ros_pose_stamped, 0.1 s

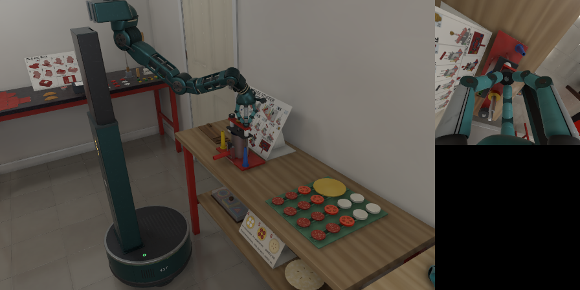R 476 -422 232, 0 0 -100, -100 3 0, 21, tips 0 -19 152, 16 10 153, -16 9 152. Base. Camera -345 -1714 906, 40 79 -46, 88 -48 -5
pose: {position: {x: 0.4761, y: -0.4216, z: 0.2316}, orientation: {x: 0.695, y: -0.719, z: -0.003, w: 0.000}}
gripper: {position: 0.0209}
thumb: {thumb_x: 0.0000, thumb_y: -0.0191, thumb_z: 0.1520}
index: {index_x: 0.0165, index_y: 0.0095, index_z: 0.1526}
middle: {middle_x: -0.0158, middle_y: 0.0091, middle_z: 0.1521}
base: {forward: 0.0000, left: 0.0000, turn_left: 0.000}

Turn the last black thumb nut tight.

pose: {position: {x: 0.4773, y: -0.4208, z: 0.2271}, orientation: {x: 0.512, y: -0.859, z: 0.000, w: 0.003}}
gripper: {position: 0.0221}
thumb: {thumb_x: 0.0000, thumb_y: -0.0190, thumb_z: 0.1521}
index: {index_x: 0.0166, index_y: 0.0095, index_z: 0.1528}
middle: {middle_x: -0.0161, middle_y: 0.0099, middle_z: 0.1528}
